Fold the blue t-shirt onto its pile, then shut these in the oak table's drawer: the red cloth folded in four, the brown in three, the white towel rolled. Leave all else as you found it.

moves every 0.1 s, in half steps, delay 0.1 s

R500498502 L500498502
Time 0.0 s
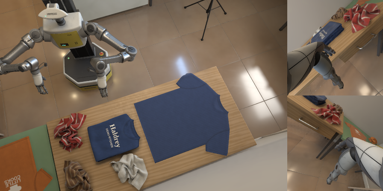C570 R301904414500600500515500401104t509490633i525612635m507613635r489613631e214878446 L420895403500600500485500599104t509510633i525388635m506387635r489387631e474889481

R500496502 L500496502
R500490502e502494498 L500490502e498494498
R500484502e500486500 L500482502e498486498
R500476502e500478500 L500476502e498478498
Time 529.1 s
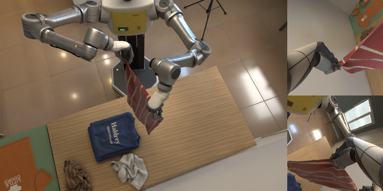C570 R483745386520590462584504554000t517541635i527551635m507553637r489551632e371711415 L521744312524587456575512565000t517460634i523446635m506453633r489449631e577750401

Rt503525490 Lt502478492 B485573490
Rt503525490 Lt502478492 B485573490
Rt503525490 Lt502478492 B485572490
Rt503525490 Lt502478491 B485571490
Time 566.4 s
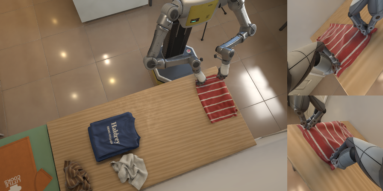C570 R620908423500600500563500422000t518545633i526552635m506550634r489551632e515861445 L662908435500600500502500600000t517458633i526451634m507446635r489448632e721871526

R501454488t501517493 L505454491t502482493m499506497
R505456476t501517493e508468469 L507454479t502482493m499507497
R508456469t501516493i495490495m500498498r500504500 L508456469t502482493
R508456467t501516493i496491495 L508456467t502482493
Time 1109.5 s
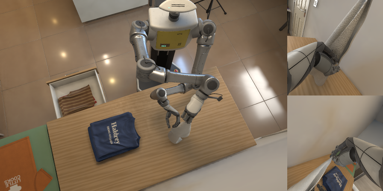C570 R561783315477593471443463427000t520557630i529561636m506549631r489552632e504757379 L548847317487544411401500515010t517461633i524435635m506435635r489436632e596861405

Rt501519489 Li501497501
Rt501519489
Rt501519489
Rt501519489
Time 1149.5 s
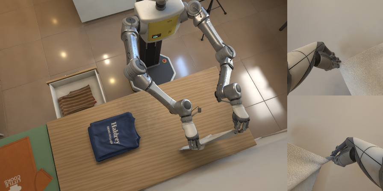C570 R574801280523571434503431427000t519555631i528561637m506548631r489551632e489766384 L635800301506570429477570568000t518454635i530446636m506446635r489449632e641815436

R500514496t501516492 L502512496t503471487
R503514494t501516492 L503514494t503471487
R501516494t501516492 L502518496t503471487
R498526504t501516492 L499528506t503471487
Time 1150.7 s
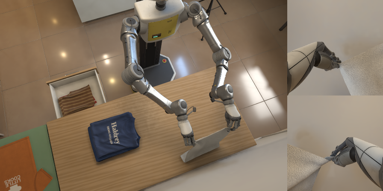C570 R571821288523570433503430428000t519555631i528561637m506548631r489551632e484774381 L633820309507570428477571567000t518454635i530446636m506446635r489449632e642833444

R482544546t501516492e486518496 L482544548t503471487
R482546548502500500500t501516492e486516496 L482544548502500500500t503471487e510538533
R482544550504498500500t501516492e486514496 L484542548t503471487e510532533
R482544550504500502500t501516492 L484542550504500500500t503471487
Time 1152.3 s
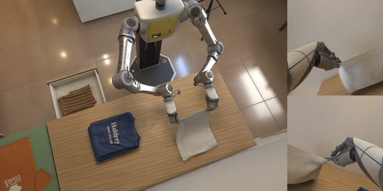C570 R556861330522576438504436423000t519555631i528561637m506548631r489551632e470792379 L618859351505574433475566571000t518454635i530446636m506446635r489449632e645866479

R484542548t501516492e500530500 L482540548502500500500t503471487e493522541
R482542548502500500500t501516492 L482540548t503471487
R482540546504500500500t501516492e485548504 L484540546504500500500t503471487
R482540546t501516492e483556506 L484540546t503471487
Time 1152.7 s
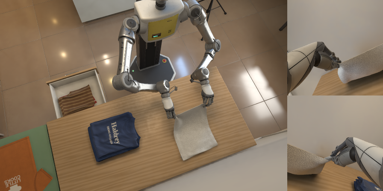C570 R552872342522577440505437422000t519555631i528561637m506548631r489551632e468802380 L614870363505575435475564572000t518453635i530446636m506446635r489449632e643874492

R482540546502500500500t501516492 L484538546t503472487
R485538544502500500500t501516492 L484540546502500500500t503472487
R484538546t501516492 L484538546t503472487
R484540548502500502500t501516492 L484540546504502502500t503472487
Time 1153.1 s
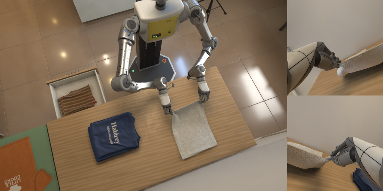C570 R549879351521578441505439421000t519555631i528561637m506548631r489551632e466810381 L611878372505576436474563573000t518453635i530446636m506446635r489449632e640878499

R485540544t501516492e486554512 L485538544t503472487e491510541
R485532539502500500500t501516492 L485532539502500500500t503472487e492508533
R486528533504500500500t501516492 L488526535504500500500t503472487
R488526531t501516492 L488524533t503472487
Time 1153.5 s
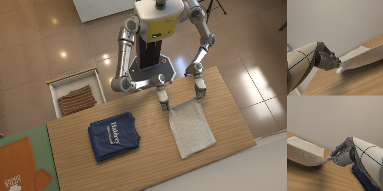C570 R546888360520579442505440420000t519555631i528561637m506548631r489551632e464820383 L607887381504578437474562574000t518453635i530446636m506446635r489449632e638881509

R490526533504500500500t501516492 L490526533504500502500t503472487
R490524535504500500500t501516492 L488526533t503472487
R488524533504500502500t501516492e490534513 L488524533504500500500t503472487
R488524533t501516492e484540516 L488524533504500500500t503472487
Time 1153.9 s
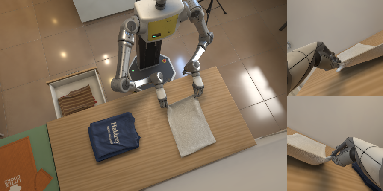C570 R544894367520581444506442419000t519555631i528561637m506548631r489551632e463826385 L605893388503579439473559576000t518453635i530446636m506446635r489449632e635883516

R489522529502500500500t501516492e488532515 L490520529t503472487
R494512515502500500500t501515492e497516508 L494512517t503472487
Rt501515492 L499502506t503472487
Rt501516492 Lt503472487
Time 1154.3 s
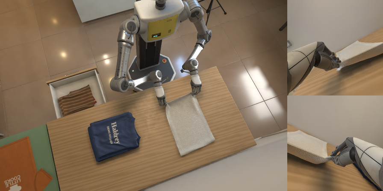C570 R542898373519582446506444418000t519555631i528561637m506548631r489551632e461832387 L603897394503580440473558577000t518453635i530446636m506446635r489449632e633884522

Rt501516492 Lt503472487
R498498502t501516492 Lt503472487
Rt501516492 Lt503472487
Rt501516492 Lt503472487
R498498502t501516492 Lt503472487
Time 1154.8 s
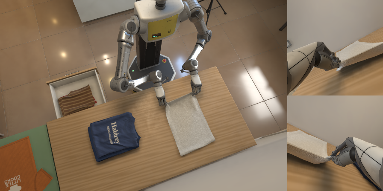C570 R542899373519582446506444417000t519555631i528561637m506548631r489551632e461832387 L603897394503580441473558577000t518453635i530446636m506446635r489449632e633884522

Rt501516492 Lt503472487
Rt501516492 Lt503472487
Rt501516492 Lt503472487
Rt501516492 L500498502502500500500t503472487
R500496498508500503500t501515492 L500496498510500503500t503472487
R501492494521500507500t501515492 L503494494519500508500t503472487
R501490492527500509500t501515492 L503492492527500509500t503472487
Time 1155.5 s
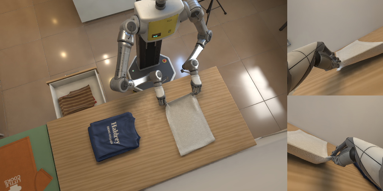C570 R542898372518585450507448415000t519555631i528561637m506548631r489551632e459829387 L603897394501583445472553580000t518453635i530446636m506446635r489449632e636882518

R501490492529500511500t501515493e494454485 L503492494529500510500t503472487e541472442
R503490492529500510500t501515493e498452486 L503490494529500510500t503472488
R503488492529500510500t501515493 L505490493529500510500t503472488
R503490490529500510500t501515492 L503492490529500510500t503472488
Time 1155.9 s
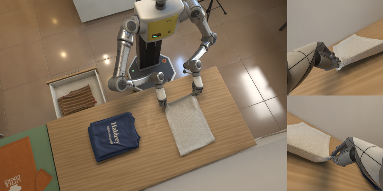C570 R542897371512594467510466407000t520555631i528561637m506548631r489551632e458822385 L604896392495592461469536588000t518453635i530446636m506445635r489449632e642878509

R503494488527500509500t501515492 L504496486529500510500t503472488
R504498486527498509500t501515492 L504496484527500509500t503472488
R504498484527498509500t501515492e507460491 L506496485527500507500t503472488
R504498482527500509500t501515493e515458490 L506498485527500507500t503472488
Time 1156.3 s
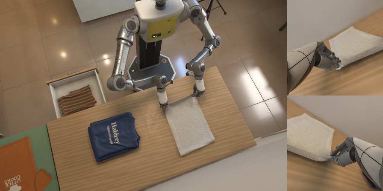C570 R543897369505599488512487402000t520555631i528561637m506548631r489551632e458815383 L604896390488597481467514593000t518453635i531445636m506445636r489449632e646873498

R506498483527500511500t501515493 L508498485527500509500t503472487
R506498485527500511500t501515493 L506498485527502509500t503472487
R504498484525500509500t501515492 L506498485527500509500t503472487
R504500482525500509500t501515492 L506500485525500509500t503472487
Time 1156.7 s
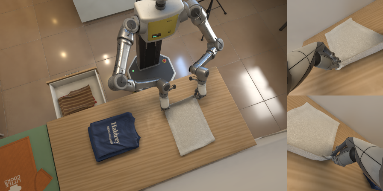C570 R544898366497600509513509401000t520555631i528561637m506548631r489551632e461807381 L605897387481598502467492594000t518452635i531445636m506445636r489449632e648868486

R506504483523500509500t501515492 L506504483525500509500t503472487
R506506483523500509500t501515492 L506508483523500509500t503473487
R506508483523500509500t501515492 L506508483523500507500t503473487
R506508483523500507500t501514492 L508508483523500507500t503473488
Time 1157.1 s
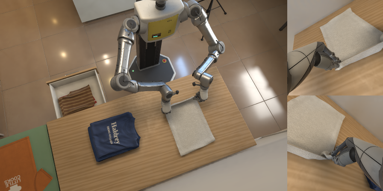C570 R545899363491596527511528405000t520556631i528561637m506549631r489551632e466803380 L606898384474594521469471591000t518452635i531445636m506444636r489449632e647863477

R506508483521500507500t501514493 L506506483523500509500t503472488
R504508480521500509500t501514493 L506508483523500509500t503472488
R504508482523500509500t501515493e549500498 L506508483521500507500t503473488
R504508484521500509500t501515493e546506499 L506508483519500506500t503473487
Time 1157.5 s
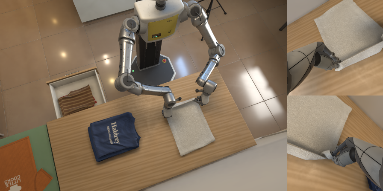C570 R546901359485589544509545411000t520555631i528561637m506549631r489551632e473803379 L608900381468587538471453583000t518452635i531445636m506444636r489449632e645859467

R506510487517500508500t501514493 L506510487517500506500t503473488
R504512486515500506500t501514492 L505512489518500504500t503473488
R504510486515500506500t501514492 L506510487516500504500t503473488
R503512488515500508500t501514493 L503510488515500506500t503473488
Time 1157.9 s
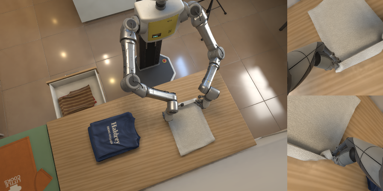C570 R547903356481580557506559419000t520556631i528561637m506549631r489551632e481805379 L609903377464579550474440575000t518452635i531445636m506444636r489449632e641855458

R503512488515500508500t501514493 L503510488515500506500t503473488
R503510488515500506500t501514493 L505510489516500504500t503473488
R503510488515500506500t501514493 L503512488516500504500t503473488
R501508494509500505500t501514493 L503506492512500503500t503473488
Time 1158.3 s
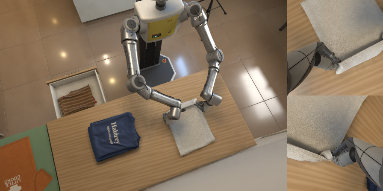C570 R548906353477571567503569428000t520556631i528561637m506549631r489551632e490811381 L610905375461570560477429567000t518452635i531445636m506444636r489449632e636850451

R500502500504498502500t501514493 L500500500t503473488
Rt501514493 Lt503473488
Rt501514493 L500496504t503473488
Rt501514493 Lt503473488
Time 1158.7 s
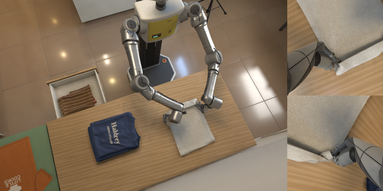C570 R549907352475567570502573431000t520556631i528561637m506549631r489551632e495813382 L610906374460566564478425563000t518452635i530445636m506444636r489449632e633848447

R498500502t501514493 Lt503473488
R498498502t500509495i494485494m500503501r500503500 Lt503473488
R498496502t498494501i496496497m501512503r500512501 Lt503473488
R498494502t496479503i498506498m501517503r500516501 Lt503473488
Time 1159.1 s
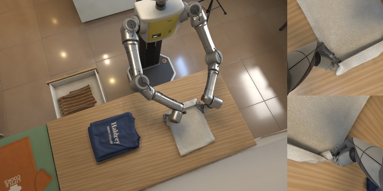C570 R549907352475567570502573431000t520556630i528561637m506549631r489552632e495813382 L610906374460566564478426563000t518452635i530445636m506444636r489449632e633848447

R498494502t496476504i500509499r500518501 Lt503473488
R498492502t496476503i498509499m500510501r500510499 Lt503473488
R498492502t498489501i499506500m500508501 Lt503473488
R498494500t500497500i499501500m500505501 Lt503473488
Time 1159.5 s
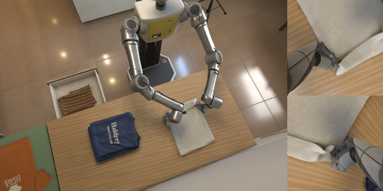C570 R548906352475567570502573431019t516533634i526569635m506566634r489570632e494813382 L610906374460566564478426563000t518452635i530445636m506444636r489449632e633848447

R498494500t500502500 Lt503473488
R492486497495500495500t500499500i500502500m500504500r500504500 Lt503473488
R485476490487496490500t499495500i500507500m500507500r500507500e461472491 Lt503473488
R479468487481494488500t499493500i500507500m500508500r500507500e451464488 Lt503473488
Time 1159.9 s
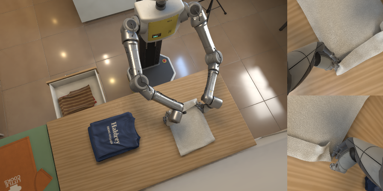C570 R548905351476568569503571430025t515530634i525571635m506571635r489572631e492811381 L610906374460566564478426563000t518452635i530445636m506444636r489449632e633848447

R479466487480494485500t500499500i500501500m500501500r499500500e447468490 Lt503473488
R486470496478494485500t500499500i500501500m500501500r500501500e446472494 Lt503473488
R495474511476494485500t499496500i500504500m500503500r500504500e446470498 Lt503473488
R502474520476494483500t499492500i500508500m500508500r501509500 Lt503473488
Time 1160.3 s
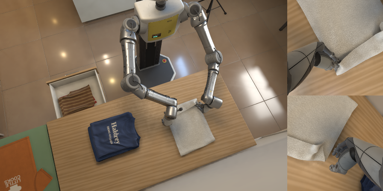C570 R544898348481582554514556419035t514525634i525576635m506577635r488577631e476801379 L610906374460566564478426563000t518452635i530445636m506444636r489449632e633849447

R501476522476494483500t498491500i500509500m500509500r500509500 Lt503473488
R501478522476496485500 Lt503473488
R501478522476496485500 Lt503473488
R501478522474494483500 Lt503473488
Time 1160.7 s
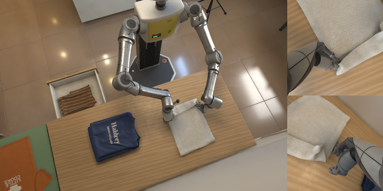C570 R545894351489592538523540411053t513516634i525586635m506586635r489586631e467797379 L610906374460566564478426563000t518452635i530445636m506444636r489449632e633848447

R501480522474494483500 Lt503473488
R501480522476496485500 Lt503473488
R501480522476496485500i500499500 Lt503473488
R503488525474496485500t500498500i500502500m500502500r500502500e471526509 Lt503473488
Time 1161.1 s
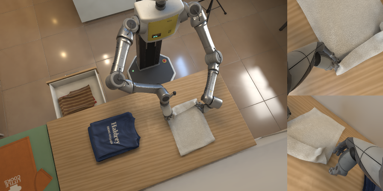C570 R546889355499598518530518406055t513515634i525586635m506587635r489587631e457799381 L610906374460566564478426563000t518452635i530445636m506444636r489449632e633848447

R509498529472498485500 Lt503473488
R513506530471498487500t500498500r500502500 Lt503473488
R513508530471498487500 Lt503473488
R513508530471500487500 Lt503473488
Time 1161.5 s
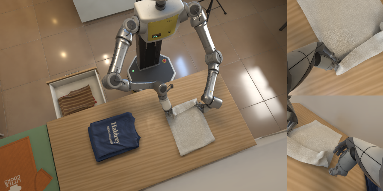C570 R549888360511599495534491406058t512514634i525588635m506588635r488589631e451810384 L610906374460566564478426563000t518452635i530445636m506444636r489449632e633849447

R512508532471500487500 Lt503473488
R513508530471500487500e507556511 Lt503473488
R513510530471500487500e511556511 Lt503473488
R515510530471500487500e512560514 Lt503473488
